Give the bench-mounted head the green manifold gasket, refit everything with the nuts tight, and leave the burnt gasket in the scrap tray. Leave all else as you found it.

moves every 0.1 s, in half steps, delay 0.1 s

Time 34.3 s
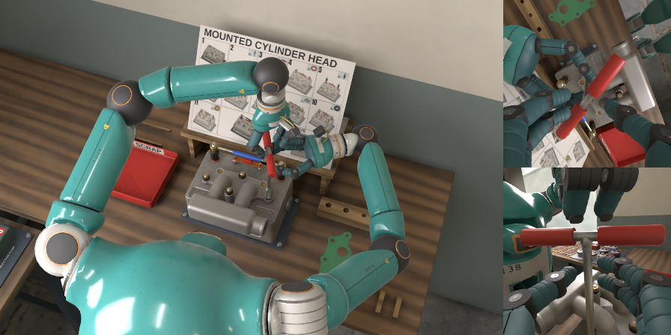C555 R507808471404501474474500596022t500480646i512519647m488519647e570820413 L505791469501600500411501454036t500528645i512474646m488474647e431748466

L500500500501504502500
hold
hold
L501526502
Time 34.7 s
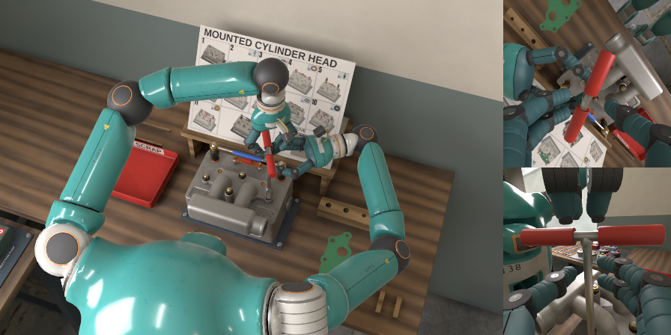C555 R507808471404501474474500596022t500480646i512519647m488519647e570820413 L505791469500600500410500456036t500528645i512474646m488474647e432747466

L501548502500492500500
L503540503499450498500
L505512503499404498500
L505498503499384498500e502478491
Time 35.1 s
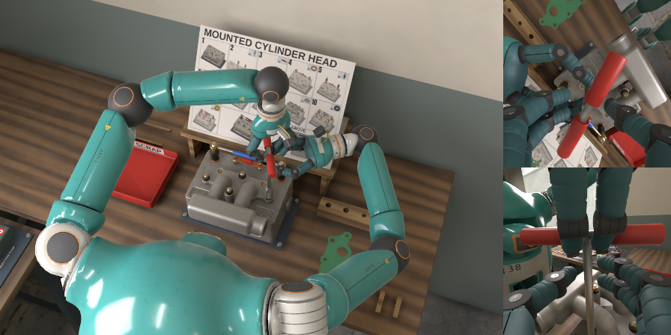C555 R507808471404500474474500596022t500480646i512519647m488519647e570820413 L505798470500600500424500435036t500528645i512474646m488474647e431750467

L503500503500378500500
L502500506500378500500
L500500506500380500500
L498498507501380498500
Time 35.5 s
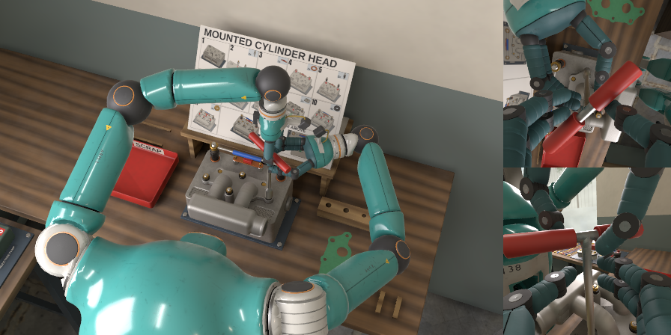C555 R507808471404501474474500596022t500480646i512519647m488519647e570820413 L506797471500600500503500400037t500528645i512474646m488474647e432746465

L497498505501378498500t500499500e495478491
L497500505500378500500
L497500503500380500500
L494502502500378500500e495476489
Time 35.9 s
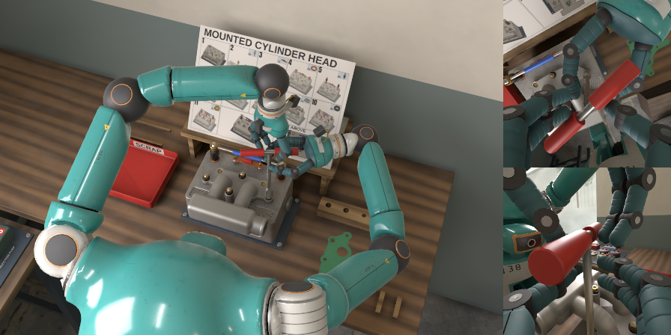C555 R507807471404501474474499596022t500480646i512519647m488519647e570819413 L505797472500600500580500440036t500527645i512474646m488474647e431742463

L494498502500380500500
L494500500499380498500
L494500500500378500500
L493500498500378500500t500499500e499470482
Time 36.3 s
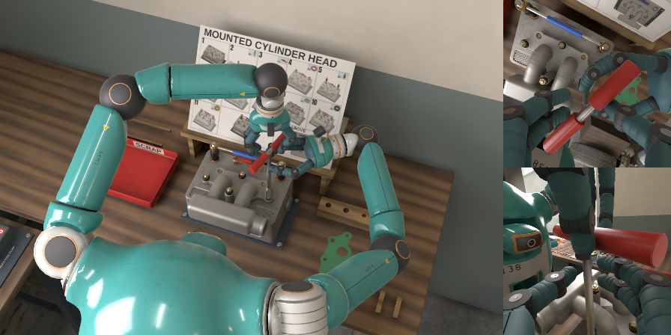C555 R507808471404501474474500596022t500480646i512519647m488519647e570820413 L504797472500600500597500525036t500527645i512474646m488474647e430737461

L497500497500396500500t500499500
L499496498500478500500t500499501
L502494501500568500500
L505482505500612500500t500501500
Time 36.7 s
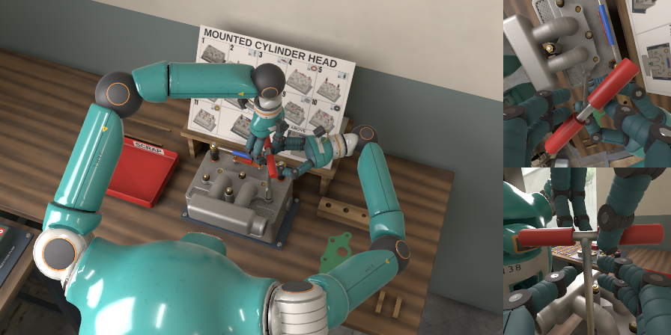C555 R507808471404501474474499596022t500480646i512519647m488519647e570820413 L504797471500600500579500561035t500527646i512474646m488474647e430735460

L505468503500622500500
L506470500500622500500
L506480498500620500500e509508502
L506490498501620502500e509514504
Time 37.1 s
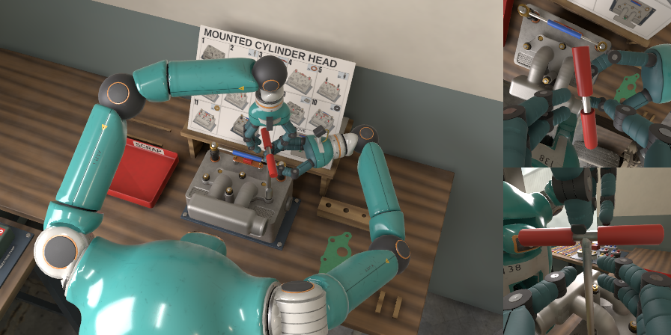C555 R507808471404501474474499596022t500480646i512519647m488519647e570820413 L505792472500600500597500477036t500528646i512474646m488474647e431738461

L505494496502622499500e506514507
L505502495500622500500
L503500495500620500500
L502500493501622502500
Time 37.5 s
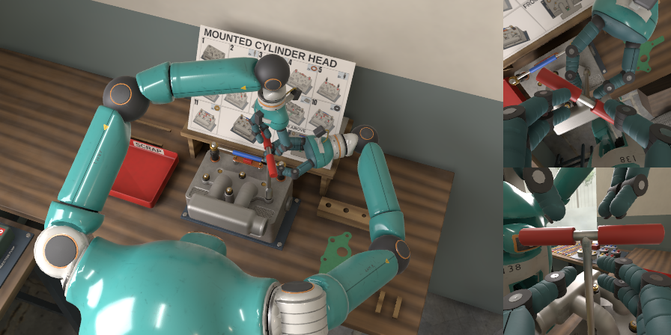C555 R507808471404501474474500596022t500480646i512519647m488519647e570820413 L506790471500600500542500409037t500528645i512474646m488474647e432742463

L500502494501620502500
L498500494500622500500
L496500495498620501500
L495500497499620502500e499510504
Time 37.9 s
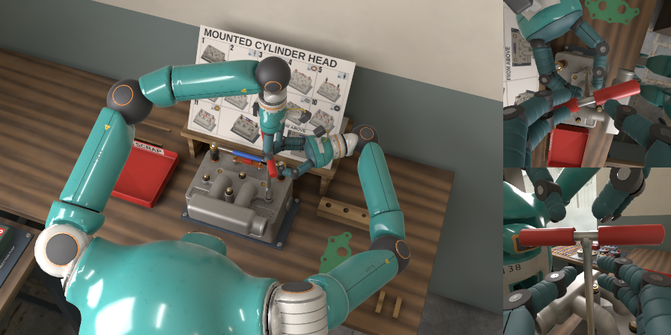C555 R507808471404501474474500596022t500480646i512519647m488519647e570820413 L506791470501600500455500411037t500528645i512474646m488474647e432746465

L497506497501612502500
L497526497500572500500
L500546500500518500500
L501536504500454500500
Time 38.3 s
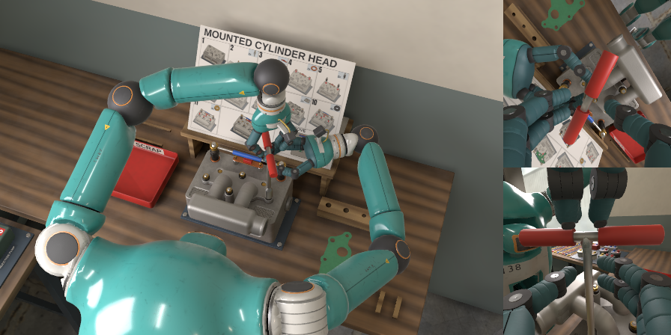C555 R507808471404501474474500596022t500480646i512519647m488519647e570820413 L505794469500600500411500455037t500528645i512474646m488474647e431750467

L503512503500404500500
L505500503499384498500
L504500505499380498500
L502500506500380500500
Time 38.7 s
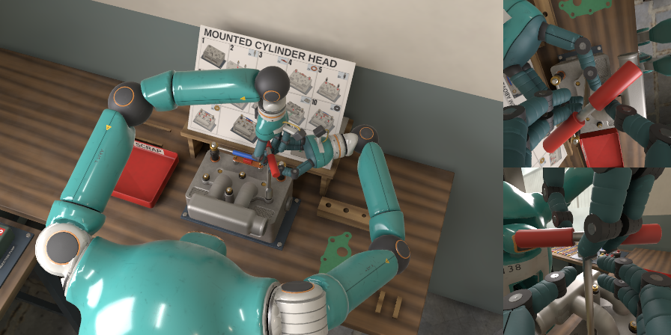C555 R507808471404501474474499596022t500480646i512519647m488519647e570820413 L506798470500600500459500409037t500528646i512474646m488474647e432749466

L500498506500378500500t500499500e499476490
L499500504502378499500
L497498505502378499500
L497500505500380500500
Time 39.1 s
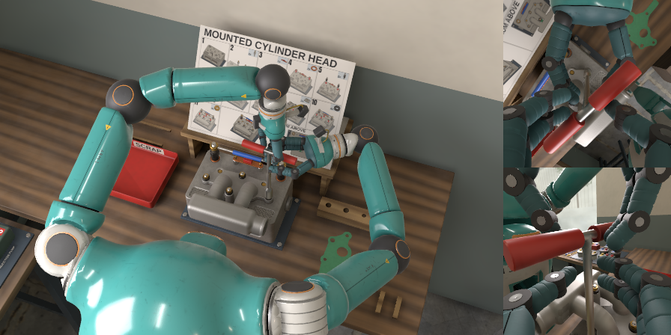C555 R507808471404501474474500596022t500480646i512519647m488519647e570820413 L506798471500600500546500411037t500528646i512474646m488474647e431744465

L495500505499380498500
L495500504500378500500
L494500502500378500500e494474487
L494500500502378499500
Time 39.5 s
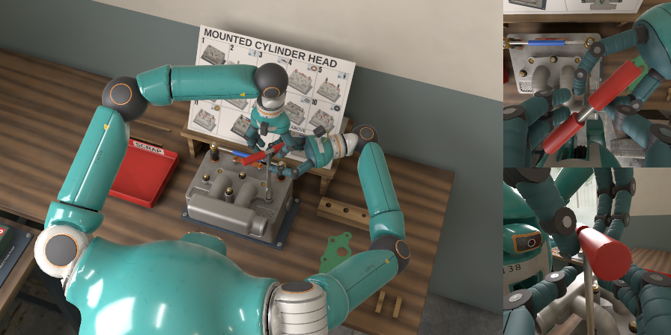C555 R507808471404501474474500596022t500480646i512519647m488519647e570820413 L505797472500600500598500481036t500527646i512474646m488474647e430740463

L493498498502378499500
L495500497500378500500
L495500497500388500500
L498500499500430500500
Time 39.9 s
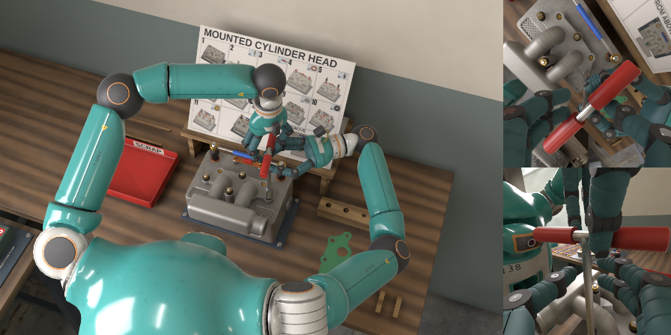C555 R507808471404501474474500596022t500480646i512519647m488519647e570820413 L503797472500600500576500565036t500527646i512474646m488474647e430735460

L499500498500474500500
hold
L500500500
L500500500500508500500
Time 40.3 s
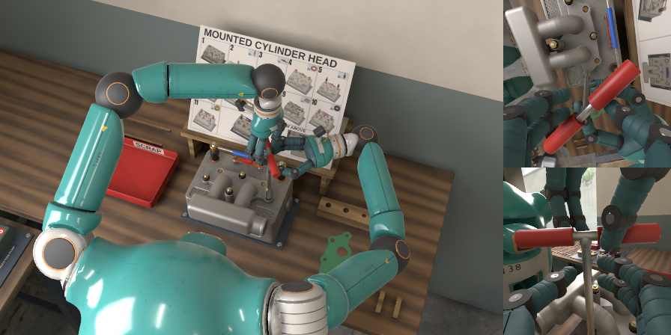C555 R507808471404501474474500596022t500480646i512519647m488519647e570820413 L503797471500600500561500579036t500527646i512474646m488474647e430734459

L502498501500550500500e501504502
L503494503500594500500
L505480503500616500500
L507468502498622501500
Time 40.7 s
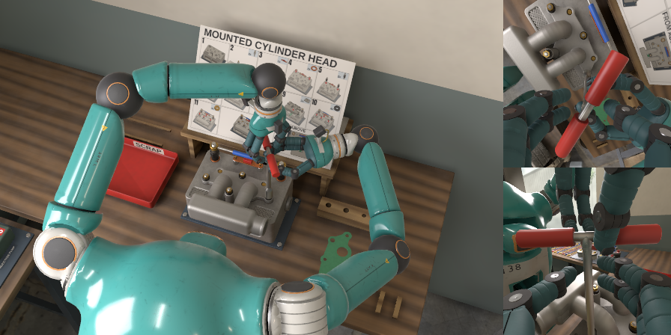C555 R507808471404501474474499596022t500480646i512519647m488519647e570819413 L504796472500600500590500543036t500527646i512474646m488474647e430737461

L506470500500622500500
L506480498500622500500
L506490498500622500500e507512504
L505498496501622502500
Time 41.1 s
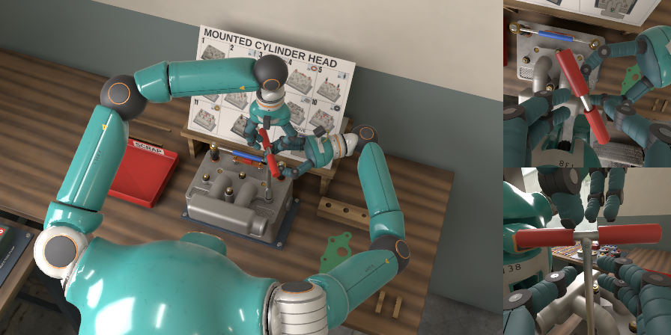C555 R507808471404501474474500596022t500480646i512519647m488519647e570819413 L505791472500600500590500456036t500527646i512474646m488474647e431740462

L503500495501620502500
L503500495500622500500
L503500495500620500500
L500500494500620500500
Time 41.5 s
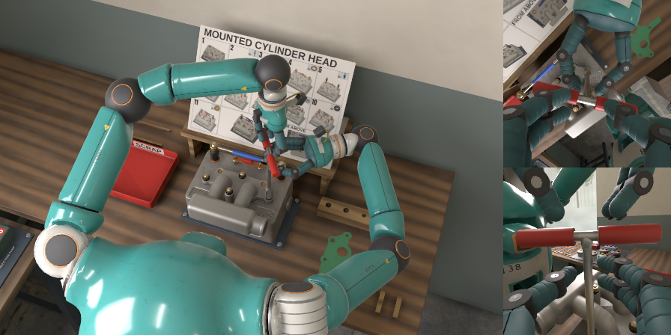C555 R507808471404501474474500596022t500480646i512519647m488519647e570819413 L506791471500600500521500402036t500527646i512474646m488474647e432744464

L498500494500620500500
L496500495501622502500
L496500495501620502500e499510504
L497504497498612501500
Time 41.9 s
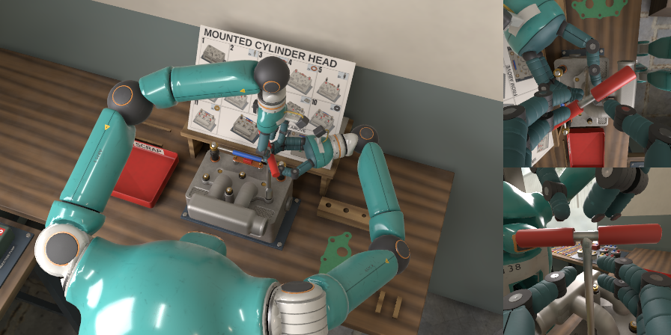C555 R507808471404501474474500596022t500480646i512519647m488519647e570819413 L505791470500600500437500423036t500527646i512474646m488474647e432748466

L498526499498572501500
L500548500500518500500
L502536501500454500500
L503512503500404500500
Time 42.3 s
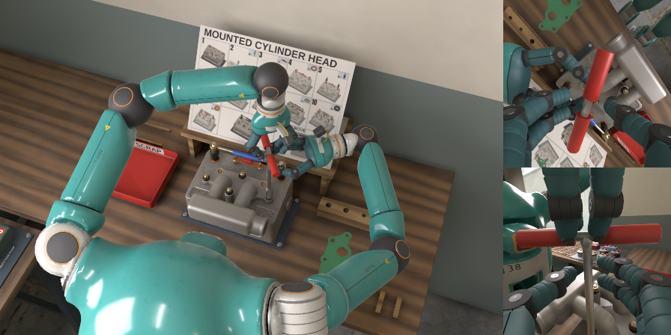C555 R507808471404501474474500596022t500480646i512519647m488519647e570819413 L505797469500600500413500450036t500527646i512474646m488474647e431752468

L503500503500382500500
L504500505500378500500
L502500506502378499500e500478492
L500500506502380499500
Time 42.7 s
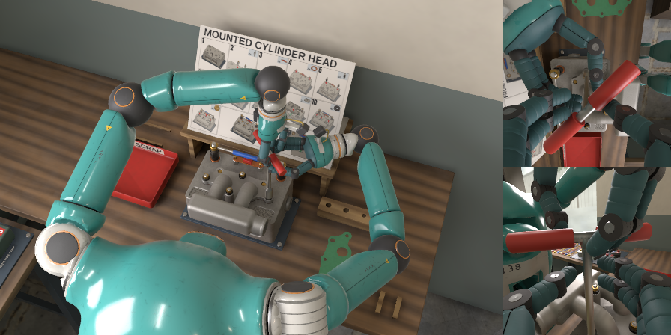C555 R507808471404501474474500596022t500480646i512519647m488519647e570820413 L506798470500600500481500402036t500527646i512474646m488474647e432748466

L500498506499380498500
L497498505499378498500
L495500505500378500500e495476491
L495500504500378500500
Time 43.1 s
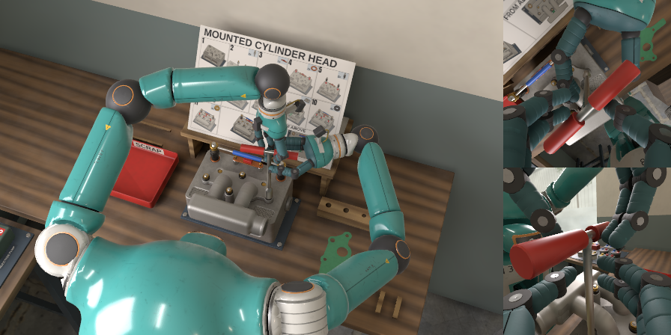C555 R507808471404501474474500596022t500480646i512519647m488519647e570820413 L505797471500600500565500424036t500527646i512474646m488474647e431744465

L497500503500380500500
L494500502500378500500
L494500500502378499500
L493500498502380499500
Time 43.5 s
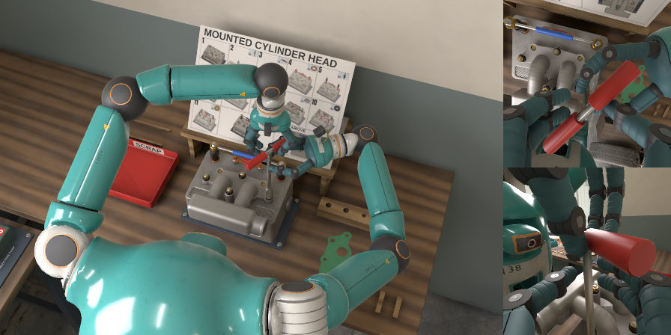C555 R507808471404501474474500596022t500480646i512519647m488519647e570820413 L504797472500600500599500515036t500527646i512474646m488474647e430740463

L495500497500380500500e495472483
L495498497500394500500
L500496500500478500500
L503496503500568500500
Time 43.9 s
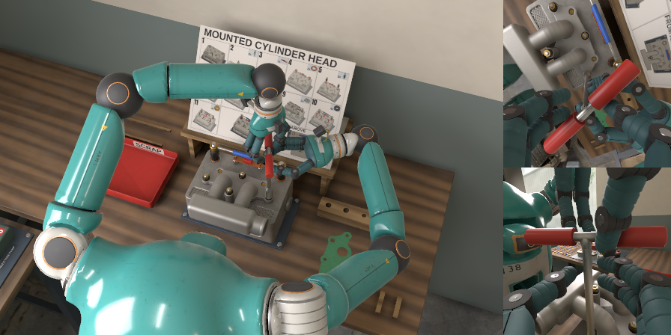C555 R507807471404501474474499596022t500480646i512519647m488519647e570819413 L503797472500600500570500572036t500527646i512474646m488474647e429735460

L505482503500614500500
L506468500500620500500
L506470498500620500500
L506480498501620502500e509510502
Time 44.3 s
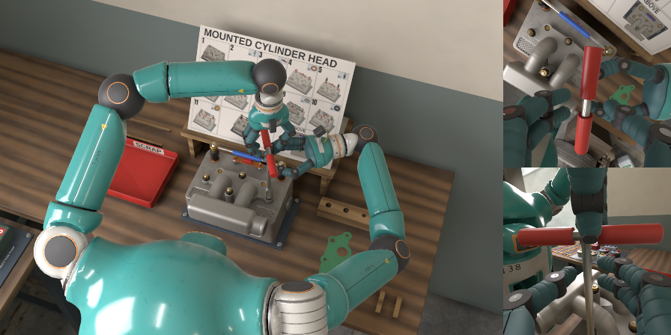C555 R507808471404501474474500596022t500480646i512519647m488519647e570819413 L505792472500600500599500489036t500527646i512474646m488474647e430739462

L506490498501622502500e509512504
L506496498500622500500e508516506
L503502497498622501500
L502498493500622500500
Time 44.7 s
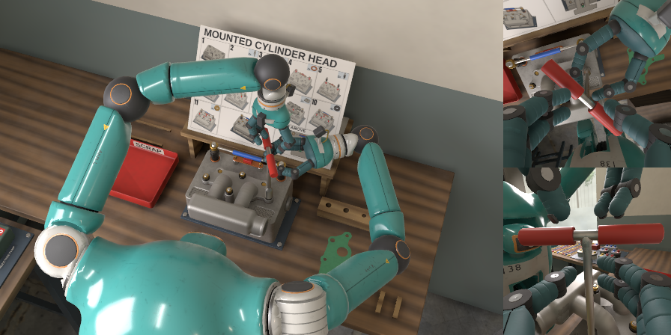C555 R507807471403501474474500597022t500480646i512519647m488519647e570819413 L506791472500600500561500421036t500527646i512474646m488474647e432742463

L502504493501620502500
L500500494501620502500
L498500494500620500500
L496500495500620500500
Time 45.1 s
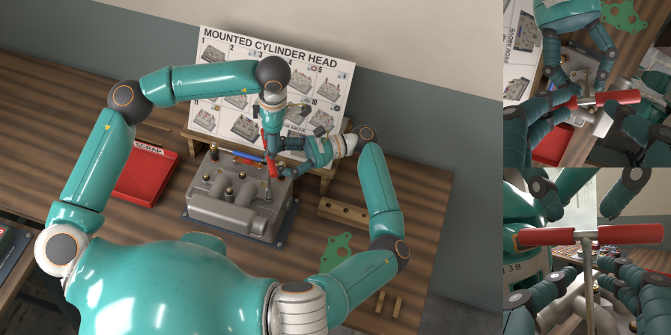C555 R507808471404500474474500596022t500480646i512519647m488519647e570819413 L506791470500600500477500403036t500527646i512474646m488474647e432747465

L497500497500620500500
L497500497501614502500e499508504
L497500497499572502500
hold
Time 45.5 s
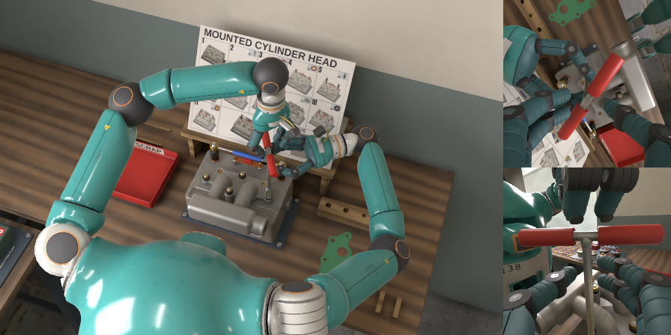C555 R507808471404501474474500596022t500480646i512519647m488519647e570820413 L505791469500600500412500452036t500527646i512474646m488474647e432749466

L500498500500504500500
hold
hold
L502526499
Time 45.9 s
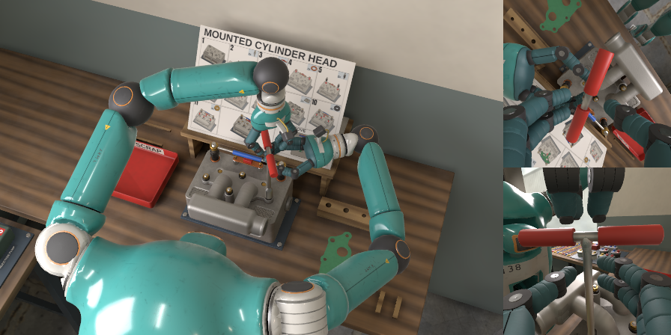C555 R507808471404501474474500596022t500480646i512519647m488519647e570819413 L505791469500600500410500456036t500527646i512474646m488474647e432749466

L502548499500492500500
L502540501500454500500
L503512503499412498500
L503500503499392498500
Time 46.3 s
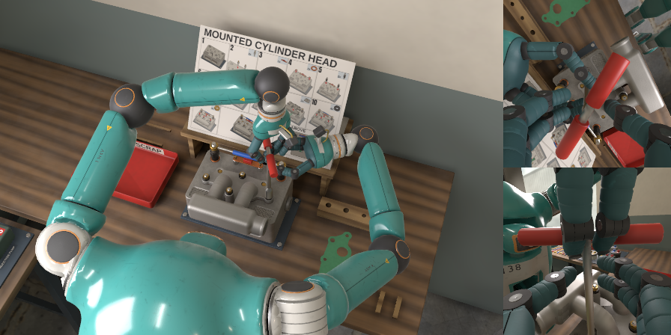C555 R507808471404501474474500596022t500480646i512519647m488519647e570820413 L506797469500600500429500429036t500527646i512474646m488474647e432752468

L502500506500390500500
L502500506500390500500
L502500506500388500500e498480492
L500500506502388499500
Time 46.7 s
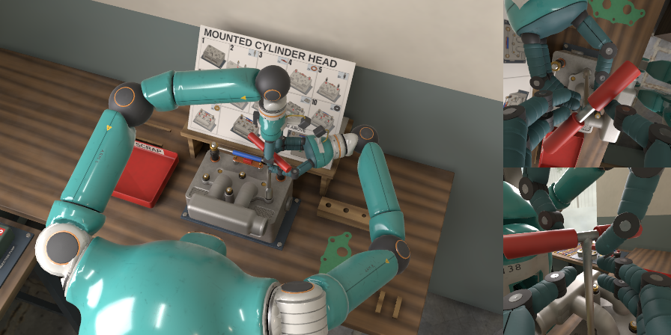C555 R507808471404500474474500596022t500480646i512519647m488519647e570820413 L506798471500600500515500401036t500527646i512474646m488474647e432748466

L499498504502390499500
L497498505499390498500
L495500505499388498500
L495500504500390500500
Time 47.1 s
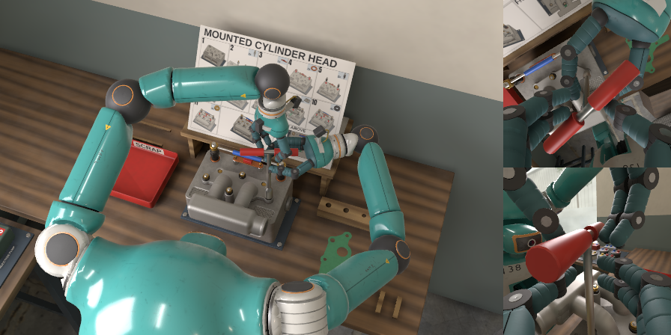C555 R507808471404501474474500596022t500480646i512519647m488519647e570820413 L505797472500600500576500435036t500527646i512474646m488474647e431745465

L494500502500388500500
L496500501500388500500e495476489
L494500500500390500500
L496500499500390500500
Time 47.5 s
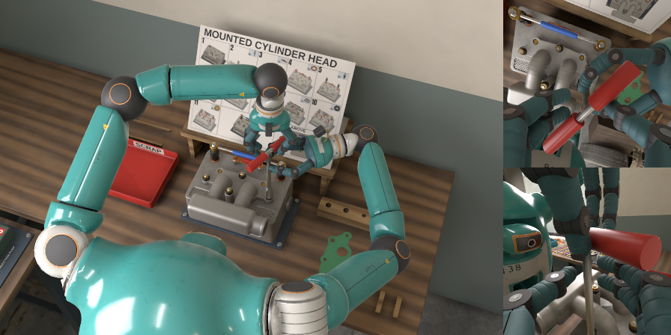C555 R507808471404500474474500596022t500480646i512519647m488519647e570820413 L504797472500600500599500512036t500527646i512474646m488474647e430740463

L495500497500388500500
L495500497500388500500m500501499
L497500497500404500500
L500498500500482500500
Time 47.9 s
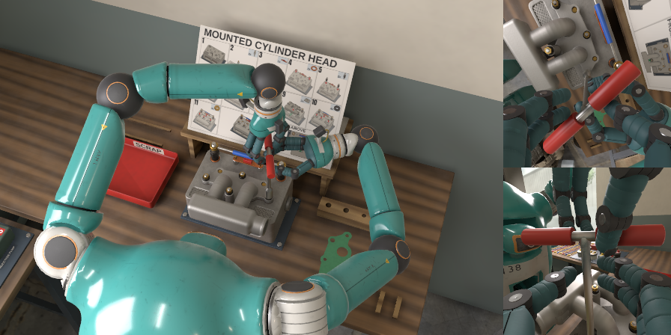C555 R507808471404501474474500596022t500480646i512519647m488519647e570820413 L503798471500600500562500579036t500527646i512474646m488474646e429736461

L502492501500564500500e501508504
L503480503500604500500e503508503
L505468503500614500500m500499501
L506472500500614500500
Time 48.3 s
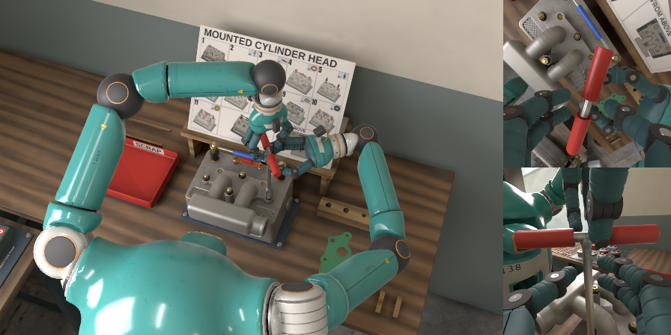C555 R507808471404501474474500596022t500480646i512519647m488519647e570819413 L504793472500600500596500528036t500527646i512474646m488474646e430738462

L506480500501614502500
L506490498501612502500
L506496498500612500500
L503500497500614500500
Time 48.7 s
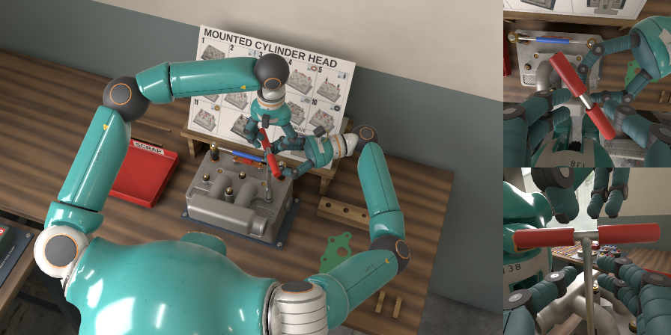C555 R507808471404501474474500596022t500480646i512519647m488519647e570819413 L505790472500600500584500446036t500527646i512474646m488473647e432742463

L503502497500612500500
L503502495500614500500e504512505
L503500495500614500500
L500498494500612500500
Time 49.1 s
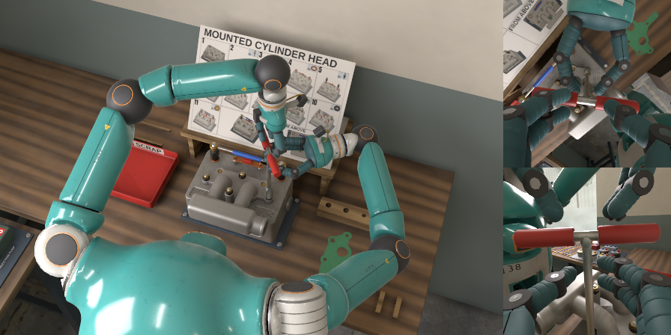C555 R507808471404501474474500596022t500480646i512519647m488519647e570819413 L506791471500600500506500400036t500527646i512474646m488474647e432745464

L498500494501612502500
L498500494501614502500
L498500494500614500500
L497502497498614501500
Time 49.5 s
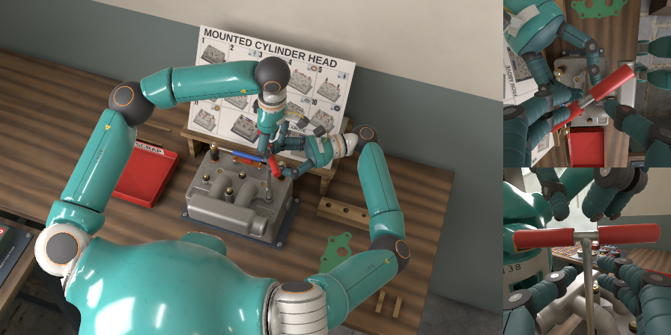C555 R507808471404501474474500596022t500480646i512519647m488519647e570819413 L506791470500600500438500422036t500527646i512474646m488474647e433749466

L496504499499606502500
L497522503501566502500
L498538509500524500500
L498534509
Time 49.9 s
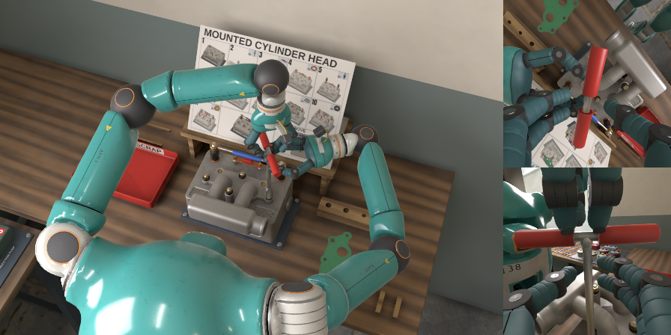C555 R507808471404501474474500596022t500480646i512519647m488519647e570819413 L505795470500600500407500462036t500527646i512474646m488474647e432753468

L499520504
L500508500
hold
hold
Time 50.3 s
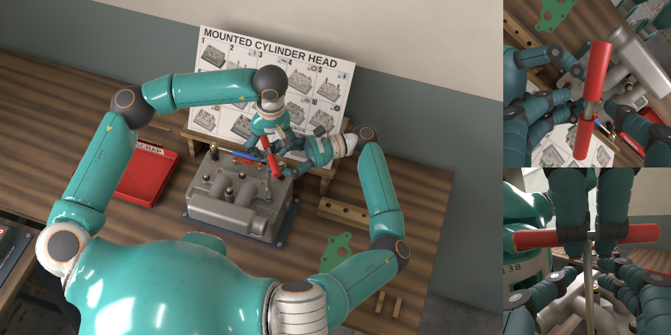C555 R507808471404501474474500596022t500480646i512519647m488519647e570819413 L505798471500600500407500462036t500527646i512474646m488474647e432755469

hold
Lt500495500i500504500m500506500
hold
Lt500495500i500504500
Lt500495500i500504500m500506500
Lt500495500i500504500m500506500
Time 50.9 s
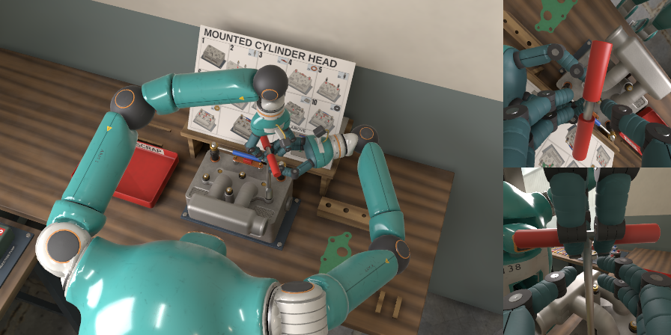C555 R507808471404501474474500596022t500480646i512519647m488519647e570819413 L505798471500600500408500462026t500522646i512478646m488480647e432755469

Lt500495500i500504500m500506500
Lt500495500i500504500m500506500
Lt500495500i500504500m500506500
Lt500495500i500504500m500506500
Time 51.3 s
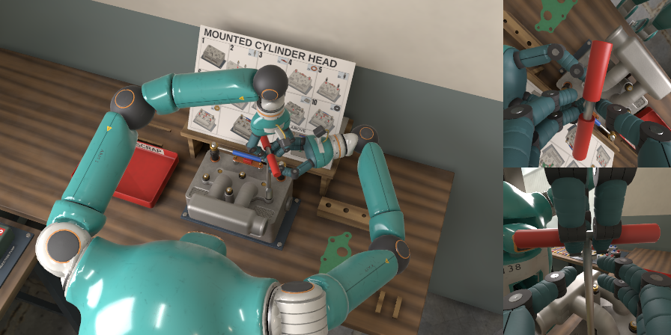C555 R507808471404501474474500596022t500480646i512519647m488519647e570819413 L505798471500600500408500462016t500516646i512482646m488485647e432755469

Lt500500499i500504500m500501499
Lt500500499i500504500
Li500504501
Li500504500
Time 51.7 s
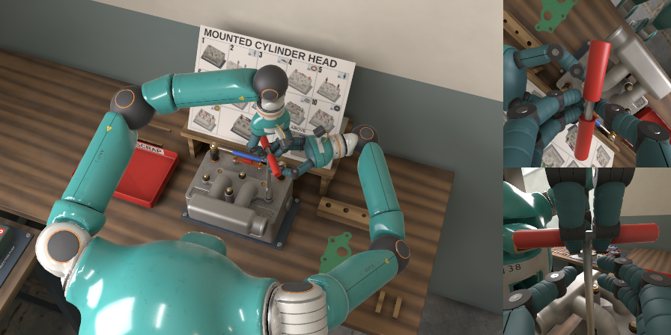C555 R507808471404501474474500596022t500480646i512519647m488519647e570819413 L505798471500600500407500462012t500516645i512488647m488486647e432755469

Lt500500501i500505500
Li500506500
Lt500496499i500503499m500503499
Lt500489495i500506496m500507497
Lt500483492i500509495m500511496
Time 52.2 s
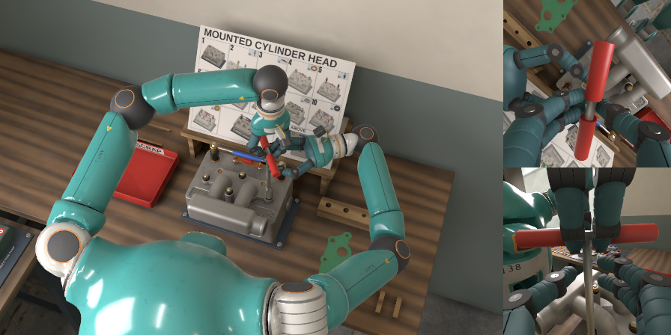C555 R507808471404501474474500596022t500480646i512519647m488519647e570819413 L505798471500600500408500462011t500516646i512491647m488486646e432755469

Li500511495m500512496
Lm500512496
hold
hold
